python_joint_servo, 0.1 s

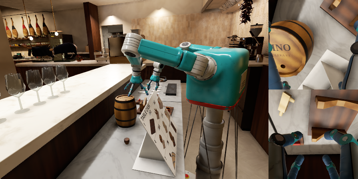R joints 99 31 -101 87 93 -53 4, 516 -40 173, 22 14 -96, 29 93 21, 61, tips 0 -37 123, 37 0 123, 0 37 123, -37 0 123. L joints 103 61 -106 107 -79 64 -20, 462 238 222, 7 1 -100, 17 -99 0, 126, tips 0 89 112, 91 0 111, 0 -90 114, -90 0 112. Torso joints 504. Base. Camera -232 1028 555, 64 -71 -28, -75 -66 -4
right.servo_j([1.723, 0.545, -1.766, 1.511, 1.628, -0.930, 0.067])
right.gripper.move(0.061)
right.move_thumb(0.000, -0.037, 0.123)
right.move_index(0.037, 0.000, 0.123)
right.move_middle(0.000, 0.037, 0.123)
right.move_ring(-0.037, 0.000, 0.123)
left.servo_j([1.802, 1.064, -1.849, 1.864, -1.374, 1.120, -0.342])
left.gripper.move(0.126)
left.move_thumb(0.000, 0.089, 0.112)
left.move_index(0.091, 0.000, 0.111)
left.move_middle(0.000, -0.090, 0.114)
left.move_ring(-0.090, 0.000, 0.112)
torso.move(0.504)
base.move(0.000, 0.000, 0.000)

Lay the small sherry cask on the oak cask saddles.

right.servo_j([1.720, 0.543, -1.768, 1.510, 1.625, -0.927, 0.067])
right.gripper.move(0.060)
left.servo_j([1.762, 1.107, -1.854, 1.713, -1.295, 1.166, -0.597])
left.move_thumb(0.000, 0.089, 0.113)
left.move_index(0.089, 0.000, 0.113)
left.move_middle(0.000, -0.095, 0.109)
left.move_ring(-0.088, 0.000, 0.113)
torso.move(0.506)
